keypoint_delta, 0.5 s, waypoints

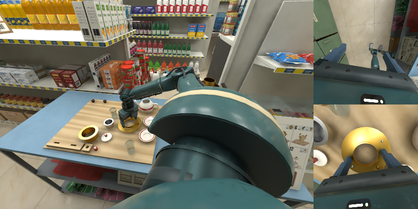R -172 547 527, -10 99 9, 65 0 76, 88. L -545 253 -223, 0 100 0, 45 0 89, 110. Base. Head -63 38. Camera 1386, 0 62 79, 100 0 0

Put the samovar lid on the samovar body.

R500503500512499515486499485 L500500500 B500500500 E501500
